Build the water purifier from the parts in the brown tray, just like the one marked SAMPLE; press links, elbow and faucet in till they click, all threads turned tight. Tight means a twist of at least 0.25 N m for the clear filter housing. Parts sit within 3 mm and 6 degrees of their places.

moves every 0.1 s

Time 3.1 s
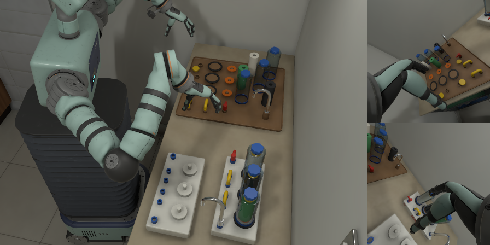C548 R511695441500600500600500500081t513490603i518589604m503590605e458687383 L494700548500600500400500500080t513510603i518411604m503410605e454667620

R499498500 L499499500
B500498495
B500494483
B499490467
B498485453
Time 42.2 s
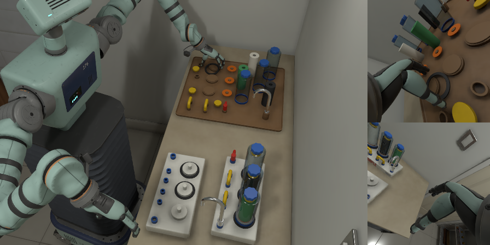C548 R459694346500600500592500462081t513490603i518589604m503590605e381697348 L531762576510599512403507522079t513507604i518415606m504415606e459667598

L499507500503500497500
L499510500502500498500
L498507500
hold
hold
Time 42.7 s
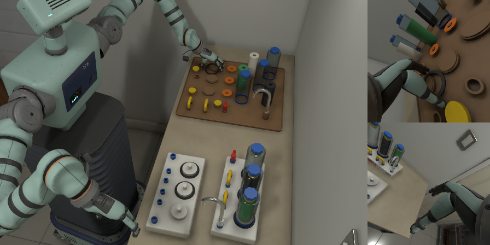C548 R459694346500600500592500462081t513490603i518589604m503590605e381697348 L531766576513598515403509522079t513507604i518415606m504415606e460670598

Lt500497500i500500499m500502500
Lt500495500i500502500m500504500
Lt500495500i500502500m500504500
Lt500495500i500500499m500504500
Lt500495500i500498499m500504500
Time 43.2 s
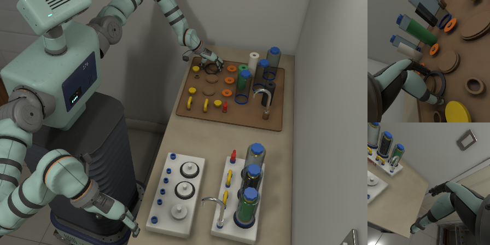C548 R459694346500600500592500462081t513490603i518589604m503590605e381697348 L531766576513598515403509522069t513501605i518420607m504419606e460670599

Lt500498500i500496499m500505500
Lt500501500i500492498m500505500
Lt500496501i500495499m500500499
L499498500t500494501m500499500
L499492500
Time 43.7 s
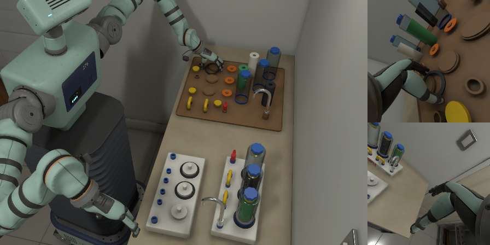C548 R459694346500600500592500462081t513490603i518589604m503590605e381697348 L531766576513598515403509522069t513499605i518415606m504420605e460670599

L499486500t499497500m500501500
L499489500m500503500
L499495500
hold
hold
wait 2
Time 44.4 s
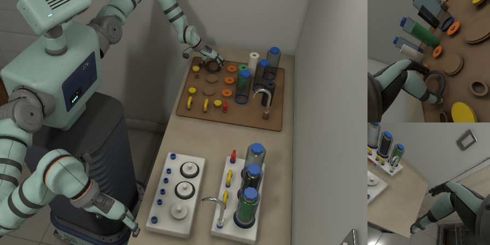C548 R459694346500600500592500462081t513490603i518589604m503590605e381697348 L531762576513598515403509522068t513499605i518415606m504420605e459667598

hold
L498498501
hold
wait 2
L498491493500501500500
L496482484500502500500
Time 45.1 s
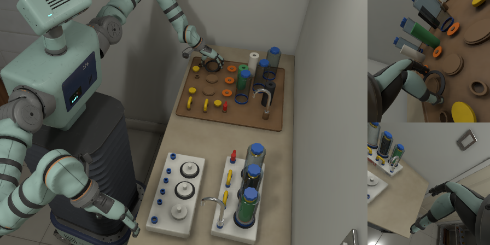C548 R459694346500600500592500462081t513490603i518589604m503590605e381697348 L531761575513598515403509523068t513499605i518415606m504420605e459666598

L494473474500503501500
L492468465499505501500
L490471458499506501500
L490477453499506501500
L490485451499507502500
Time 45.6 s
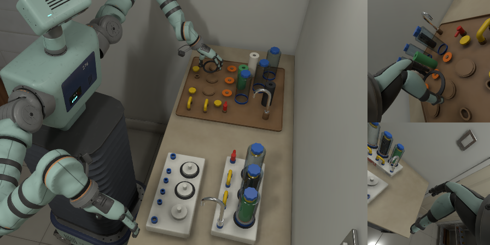C548 R459694346500600500592500462081t513490603i518589604m503590605e381697348 L528748557513598514405508530068t513499605i518415606m504420605e457661597

L489492449499507502500
L489496448499507501500
L489498448499507501500
L489499448499507502500e528528490
L489499448499507502500e531526485
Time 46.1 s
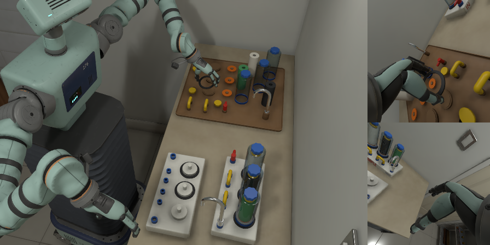C548 R459694346500600500592500462081t513490603i518589604m503590605e381697348 L522745529511599511409506542068t513499605i518415606m503420605e468673594

L489498448499508501500
L489498448499507501500
L489499448498507502500
L489499448498507502500
L489499448499507501500
